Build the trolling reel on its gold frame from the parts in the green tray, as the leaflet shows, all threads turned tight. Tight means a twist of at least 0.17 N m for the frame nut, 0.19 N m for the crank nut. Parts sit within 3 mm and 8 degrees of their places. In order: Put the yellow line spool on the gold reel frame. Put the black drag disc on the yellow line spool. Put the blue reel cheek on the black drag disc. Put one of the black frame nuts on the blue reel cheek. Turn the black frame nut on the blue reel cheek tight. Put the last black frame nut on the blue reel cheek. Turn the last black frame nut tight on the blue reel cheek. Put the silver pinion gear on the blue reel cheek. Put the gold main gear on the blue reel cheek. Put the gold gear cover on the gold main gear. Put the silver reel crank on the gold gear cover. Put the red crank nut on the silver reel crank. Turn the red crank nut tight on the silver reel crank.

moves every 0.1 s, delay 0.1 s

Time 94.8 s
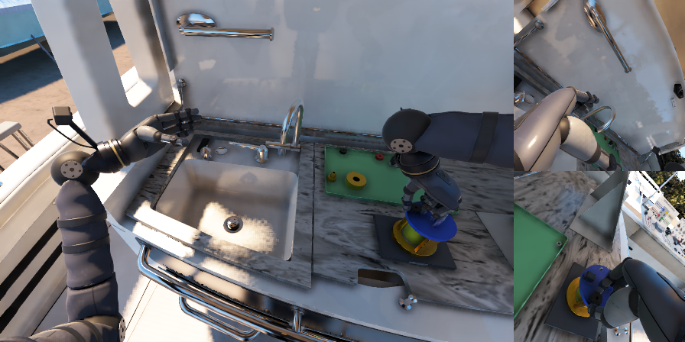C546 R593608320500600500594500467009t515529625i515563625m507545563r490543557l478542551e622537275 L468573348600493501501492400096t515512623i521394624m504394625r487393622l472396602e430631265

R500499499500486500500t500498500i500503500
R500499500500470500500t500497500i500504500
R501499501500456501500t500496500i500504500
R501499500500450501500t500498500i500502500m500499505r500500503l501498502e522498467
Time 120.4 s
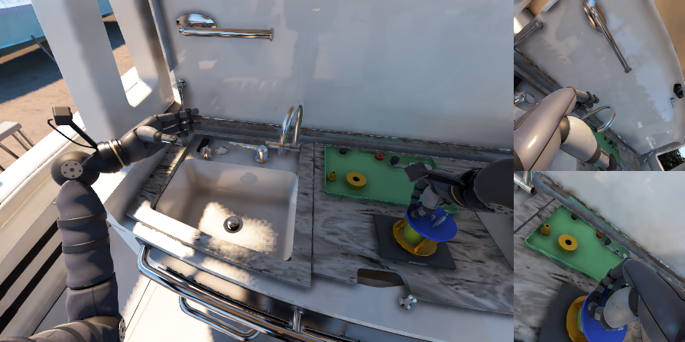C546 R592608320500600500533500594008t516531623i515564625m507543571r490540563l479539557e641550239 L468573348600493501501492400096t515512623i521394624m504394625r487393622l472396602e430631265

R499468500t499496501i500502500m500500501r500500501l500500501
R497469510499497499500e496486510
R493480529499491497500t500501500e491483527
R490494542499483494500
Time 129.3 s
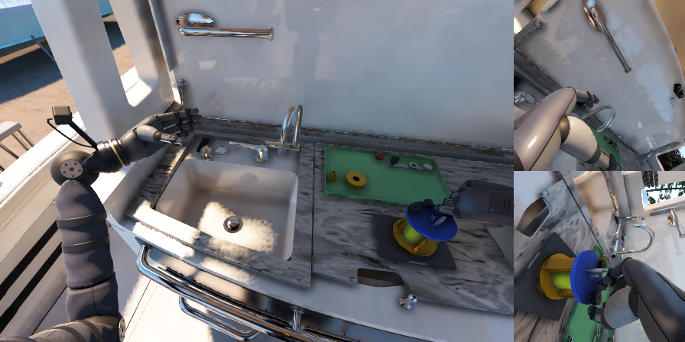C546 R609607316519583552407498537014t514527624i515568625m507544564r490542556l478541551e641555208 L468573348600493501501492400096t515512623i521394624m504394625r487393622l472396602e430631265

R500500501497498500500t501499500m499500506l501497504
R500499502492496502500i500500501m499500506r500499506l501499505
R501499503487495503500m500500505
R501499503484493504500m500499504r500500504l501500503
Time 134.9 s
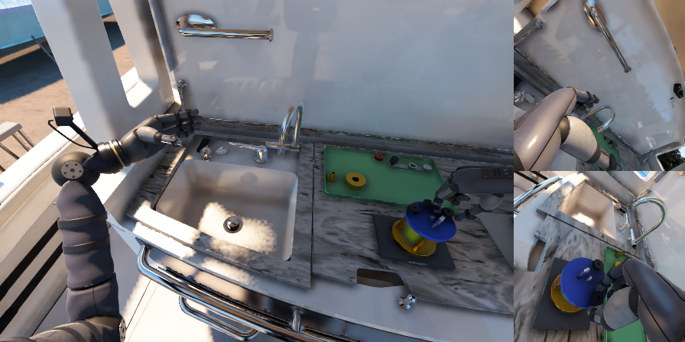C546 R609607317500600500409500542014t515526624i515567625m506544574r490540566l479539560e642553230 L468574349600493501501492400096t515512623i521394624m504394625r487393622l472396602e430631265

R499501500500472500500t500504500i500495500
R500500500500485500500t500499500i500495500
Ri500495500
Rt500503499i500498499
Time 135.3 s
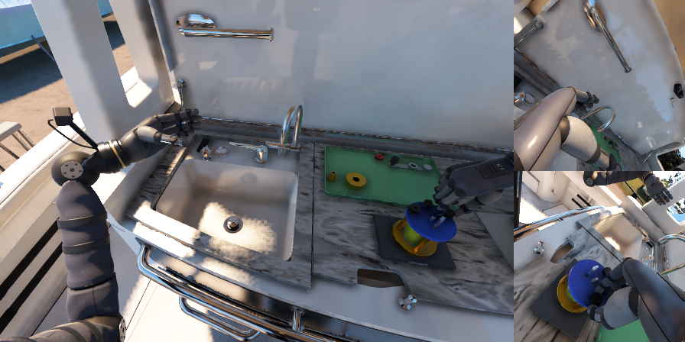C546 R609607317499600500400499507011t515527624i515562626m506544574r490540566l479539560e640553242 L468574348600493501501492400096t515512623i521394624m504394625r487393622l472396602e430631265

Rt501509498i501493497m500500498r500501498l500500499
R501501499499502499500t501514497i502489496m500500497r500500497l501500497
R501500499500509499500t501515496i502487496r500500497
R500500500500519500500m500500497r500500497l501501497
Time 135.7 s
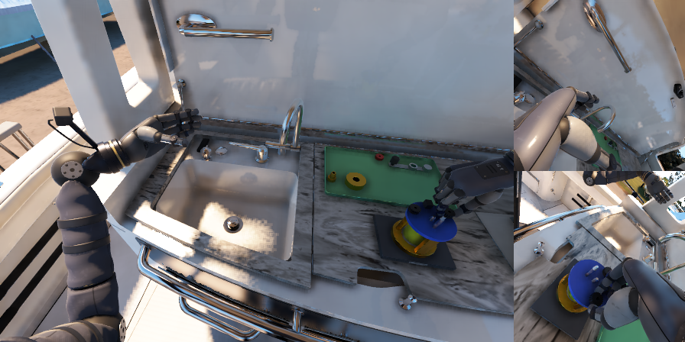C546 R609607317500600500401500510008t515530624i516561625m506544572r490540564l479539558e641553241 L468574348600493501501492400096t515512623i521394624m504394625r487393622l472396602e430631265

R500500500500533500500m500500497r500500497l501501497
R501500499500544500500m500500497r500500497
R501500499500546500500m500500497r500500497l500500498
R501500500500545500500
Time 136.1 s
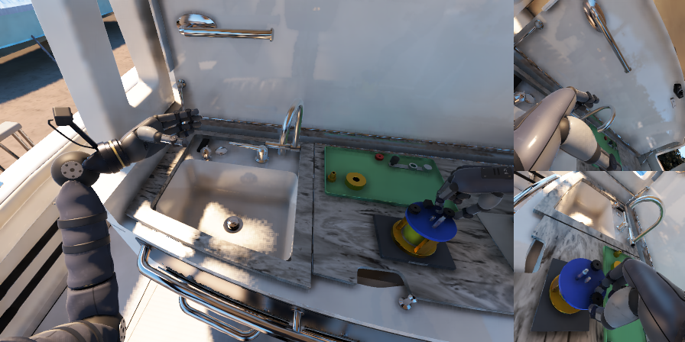C546 R609607317500600499425501566007t514531624i515562625m507544568r490540560l479540554e643554226 L468574348600493501500492400096t515512623i521394624m504394625r487393622l472396602e430631265

R501500500501543499500t503512497m500500497r500501497l500500498
R500500499501540499500
R500500499500539500500m500500497l500501498
R501501499500539500500
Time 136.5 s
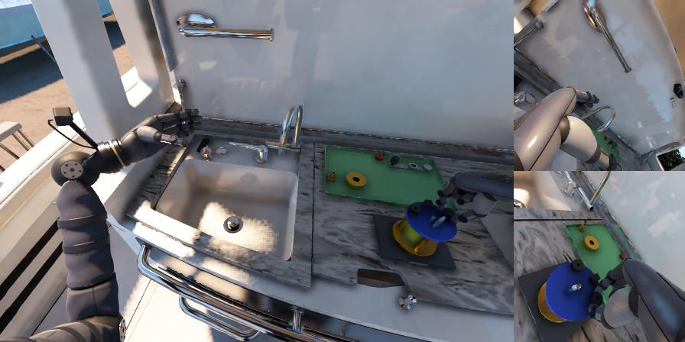C546 R609607317500600500479500598008t514531624i515562625m507544565r490541557l479540552e642555219 L468574348600493501500492400096t515512623i521394624m504394625r487393622l472396602e430631265

R501501499500540499500m500501498r499501499
R500500499500542499500
R500500499500545500500m500501499r500501499l500501499e500493528 Le500501500
R500501499499547500500
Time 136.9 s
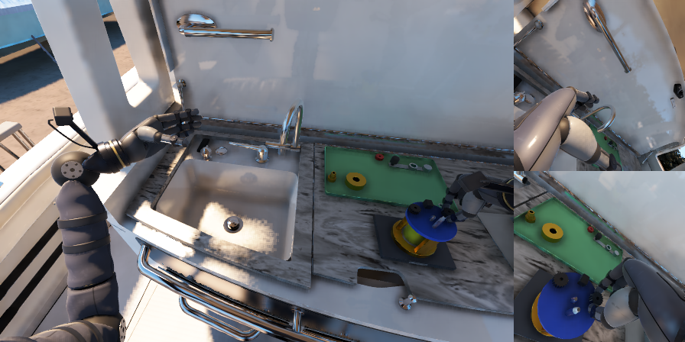C546 R609607317499600500541500591008t515531624i515562625m507545563r490542557l478541551e643554225 L468573348600493501501492400096t515512623i521394624m504394625r487393622l472396602e430631265

R500500499499549499500
R500500499499550499500
R500500499499549499500
R500500499498545499500e486492546
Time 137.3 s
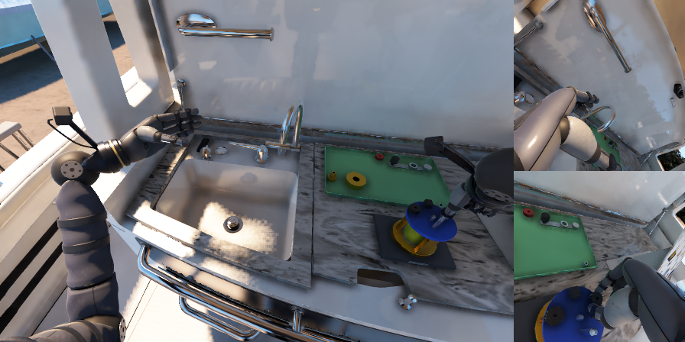C546 R609607317499600501588500547008t515531624i515562625m507545563r490542556l478542551e641551240 L468573348600493501501492400096t515512623i521394624m504394625r487393622l472396602e430631265

R500500499498538499500t501511497i502487496r499501500
R500500499499527499500t501505499i501494499r500501500
R500500499499515500500t500500499i500501500r500499500
R500500499499500500500t500499500i500502500r500499500
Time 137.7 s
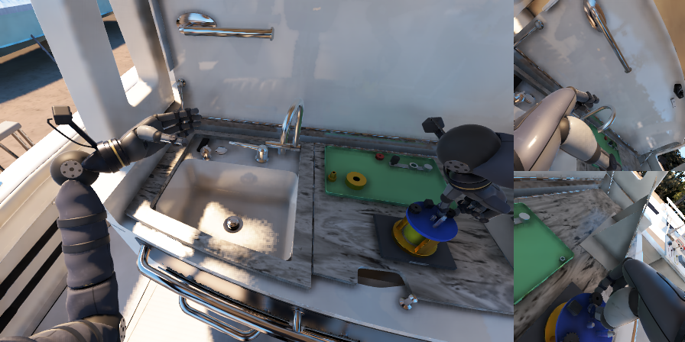C546 R610607317500600501600500499009t515530624i515562626m507545563r490543556l478542551e636549255 L468573348600493501501492400096t515512623i521394624m504394625r487393622l472396602e430631265

R500500499499487500500t500497500i500503500
R500499499500472500500t500497500i500503500
R500499500500457500500
R500499500500450500500t500499500i499502500m500500503r500499502l500499501
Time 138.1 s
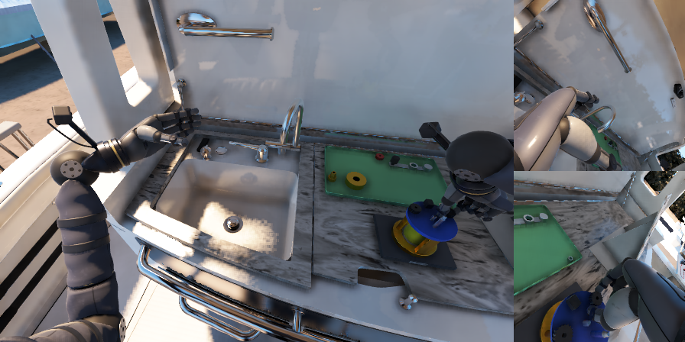C546 R610607317500600499593500537015t515526624i515566626m507545563r490542556l478542551e639550247 L468573348600493501500492400096t515512623i521394624m504394625r487393622l472396602e430631265

R500499500500448501500m500498507r500499506l501498505
R500499500501449501500i500501500m500498507r500499505l500499504
R500500500501450500500m500500503l501499506
R500500500501453500500m499500502r500500502
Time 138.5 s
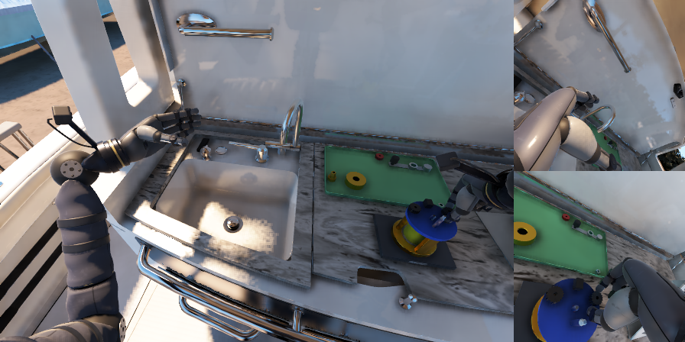C546 R609607317500600499549501587015t515526624i515568626m507543570r490540561l478540555e642553231 L468573349600493501500492400096t515512623i521394624m504394625r487393622l472396602e430631265

R500499500501457501500m499500502r500500502l501499504
R500499501501459501500r500500502l500500502
R500500501501460501500m500500502r500500502
R500500501500460501500m500500502r500500502
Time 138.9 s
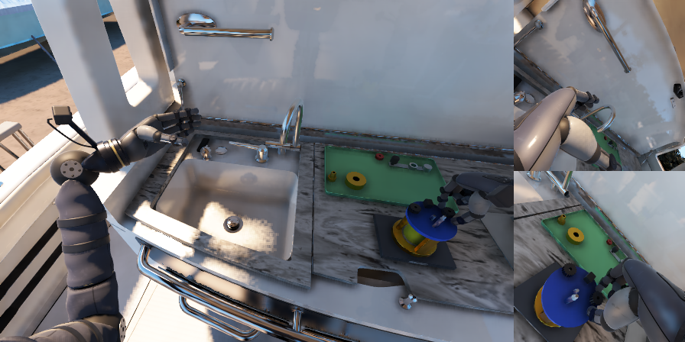C546 R609607317501600499477501597015t515526624i515568626m506543572r490540564l479539559e642555219 L468573349600493501501492400096t515512623i521394624m504394625r487393622l472396602e430631265

R500499501500460501500m500500502r500500502
R500499500500458501500m500500502e500495518
R500500500501456501500
R499500500501453500500e498493533 Le500500499
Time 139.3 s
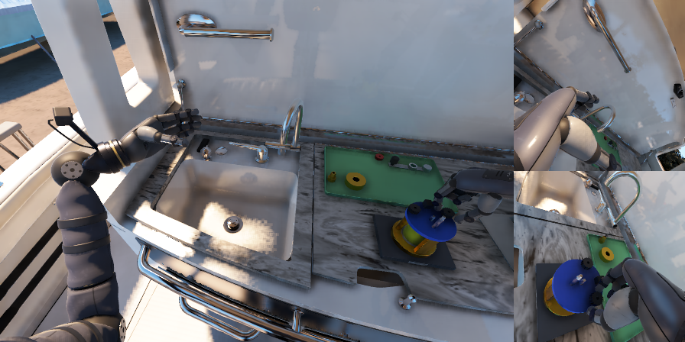C546 R609608317500600500424500565014t515526624i515567625m506543574r490540566l479539559e642554226 L468574348600493501501492400096t515512623i521394624m504394625r487393622l472396602e430631265

R498501500500452500500t500503500i500496500
R499499501500461500500t500504500i500495500
R499501500499472500500t500504500i500494500
R500500499500485500500t500499500i500494500
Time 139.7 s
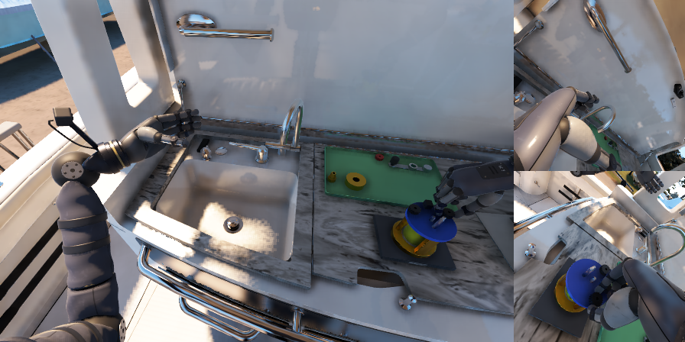C546 R609607317500600500401500511010t515528624i515563626m506543574r490540566l479539559e641553240 L468574348600493501501492400096t515512623i521394624m504394625r487393622l472396602e430631264

Rt500502499i500497499
Rt500508498i501492497m500500498r500500499l500500499
Rt501513497i502488496m500500497r500500497l501500497
R500501500499502500500t501506499i501494498m500500497
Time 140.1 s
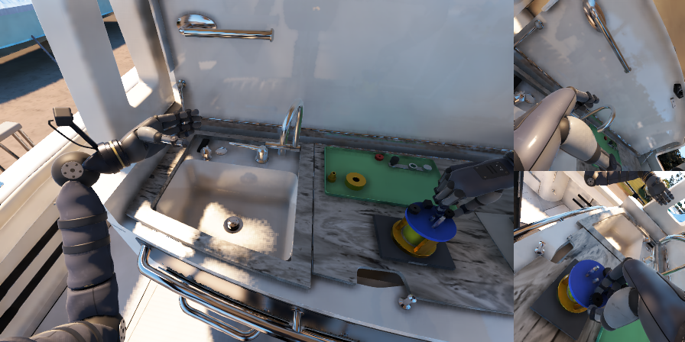C546 R609608317500600500400500507009t515529624i515561625m506543573r490540565l479539559e641553242 L468574348600493501501492400096t515512623i521394624m504394625r487393622l472396602e430631265

R500500500500510500500m500500497r500500497
R500500500500520500500m500500497r500500497l500500498
R501500500500532499500m500500497l500500498
R501500500500543499500m500500497r500500497l500500498
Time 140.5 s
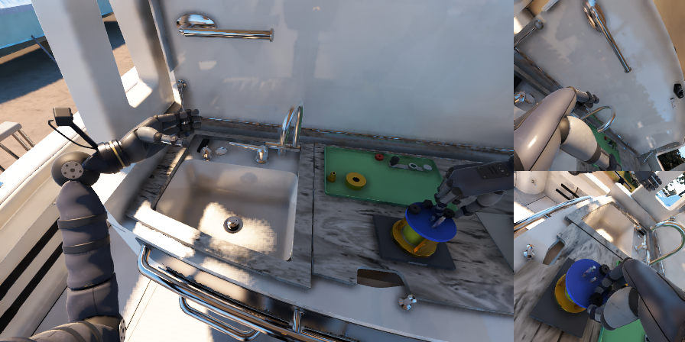C546 R609608317500600499404500529009t515529624i516561625m506544569r490540561l479539556e641553238 L468574348600493501500492400096t515512623i521394624m504394625r487393622l472396602e430631265

R501500500501546500500t501507498m500500497r500501498l500501498
R501500500501545500500t501509498i501491497m500500497r500501498l500501498
R501500500500543500500t501510498i501489497m500500497r500501498l500501498
R501500500500541500500t502510497i502488496m500501498l500501498
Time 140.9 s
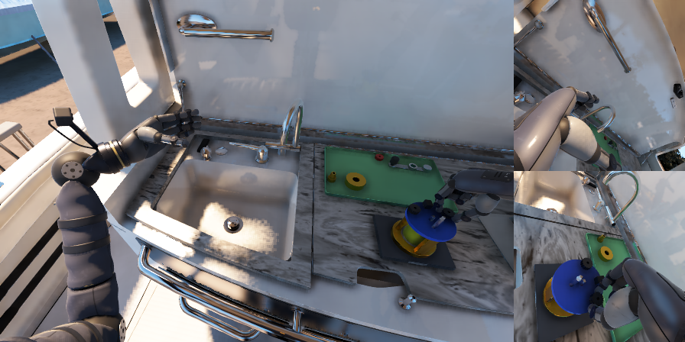C546 R609608317500600499444501583008t515530624i515562625m506544566r490541559l479540553e643555223 L468574349600493501500492400096t515512623i521394624m504394625r487393622l472396602e430631265

R501500500501540500500t501512497i502486496m500501498r499501498
R501500499501539500500l500501499
R501500499500539500500
R501501500500542500500t501511497i502485495r500501499
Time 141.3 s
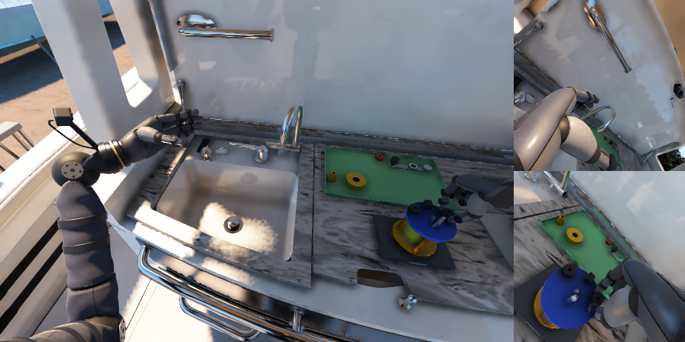C546 R609608317500600500501500600008t515531624i515563626m506545563r490542557l478542551e643555219 L468574348600493501500492400096t515512623i521394624m504394625r487393622l472396602e430631265

R501501500500545499500e500494528 Le500501500
R501500499500547499500
R501500499499549500500
R500500499499549500500e490489552
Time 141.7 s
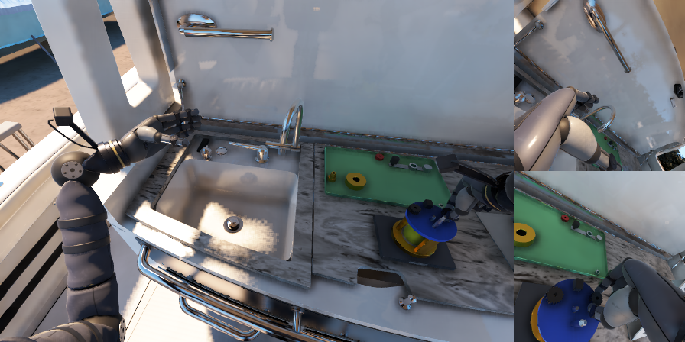C546 R610608317499600500572500570008t516531624i515562625m506545563r490542556l478542551e642552235 L468574348600493501501492400096t515512623i521394624m504394625r487393622l472396602e430631265

R500500499500549499500
R500500499500545499500
R500500499499538500500t500511497i502487496
R500500499499526500500t500505499i501494499
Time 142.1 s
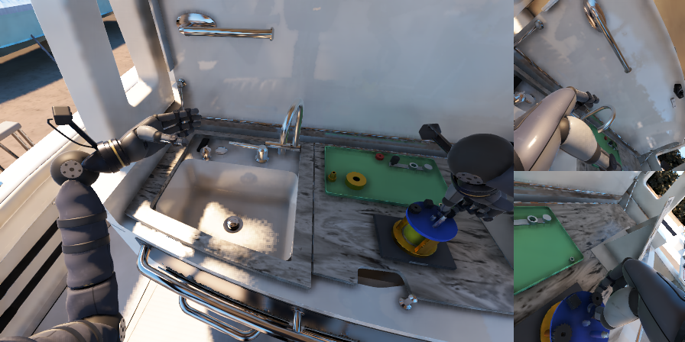C546 R610607317500600500600500510008t516530624i515562625m506545563r490542556l478542551e637549254 L468573348600493501501492400096t515512623i521394624m504394625r487393622l472396602e430631265

R500500499500514500500t500499500i500501500e495497511
R500499499500500500500t500498500i500502500
R500499499500487500500t500497500i499503500
R500500499500472500500t500497500
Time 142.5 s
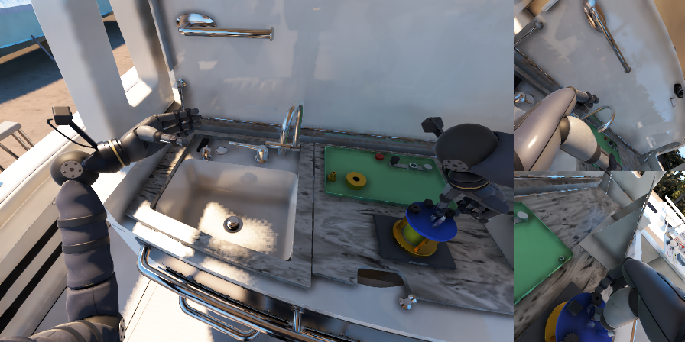C546 R609607317500600500600500507012t516528624i515564626m506545563r490542556l478542551e636549255 L468573348600493501501492400096t515512623i521394624m504394625r487393622l472396602e430631265

R500500500500458500500t500498500i500502500
R500499500500450500500t500499500i500502500m500499503r500498502l500499501
R500498500500448501500m500500504r500498506l501498505
R500499500501449501500m500499504l500499504
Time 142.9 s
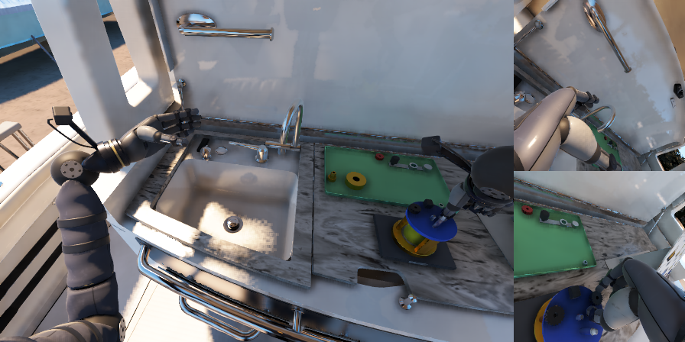C546 R609607317500600499578501563014t515526624i515567626m506544565r490541557l478541552e640551242 L468573348600493501500492400096t515512623i521394624m504394625r487393622l472396602e430631265

R500500500501450500500m500500507l501498504
R500499500501453500500r500500502l501498503
R500499501501456501500m500500505r500500502l501499503
R500499501501458501500r500500502
